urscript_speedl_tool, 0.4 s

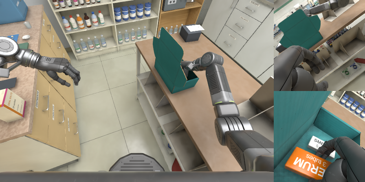R 243 585 510, -17 98 -9, -43 0 90, 48, tips 15 14 124, 24 77 126, 7 77 125, -10 42 56, -22 42 51. L -279 434 343, 27 96 -9, -95 26 -18, 23, tips 15 -28 124, 24 -66 125, 7 -66 125, -10 -40 66, -21 -40 59. Base. Head 0 55. Camera 1453, 0 82 57, 100 0 0

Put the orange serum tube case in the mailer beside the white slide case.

speedl(in_tool([-0.003, 0.001, 0.014, 0.00, 0.00, 0.00]), a=5) # right
rq_move(167) # right
set_thumb([-0.003, -0.021, 0.003]) # right
set_index([0.002, 0.008, 0.003]) # right
set_middle([0.002, 0.008, 0.002]) # right
set_ring([0.000, 0.000, 0.000]) # right
set_little([0.000, 0.000, 0.000]) # right
speedl(in_tool([0.000, 0.000, 0.000, 0.00, 0.00, 0.00]), a=5) # left
rq_move(194) # left
set_thumb([0.000, 0.000, 0.000]) # left
set_index([0.000, 0.000, 0.000]) # left
set_middle([0.000, 0.000, 0.000]) # left
set_ring([0.000, 0.000, 0.000]) # left
set_little([0.000, 0.000, 0.000]) # left
set_base([0.000, 0.000, 0.000])
set_head([0.00, 0.00])
